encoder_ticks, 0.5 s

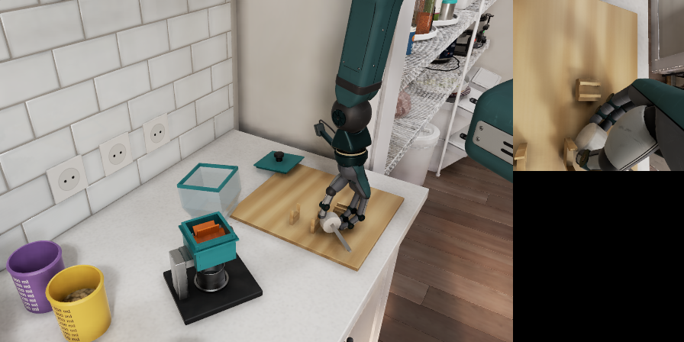R joints -17 72 102 14 114, 441 143 40, -3 56 -82, -17 -82 -55, 36, tips 15 21 124, 21 71 125, 4 73 125. Torso joints 980. Base. Camera -183 580 613, 79 -33 -52, -38 -92 0
1853,2863,3208,2210,3346,36,15,21,124,21,71,125,4,73,125,980,0,0,2048

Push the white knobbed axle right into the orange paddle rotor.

1854,2792,3260,2229,3346,21,16,32,121,20,62,123,4,67,124,980,0,0,2048
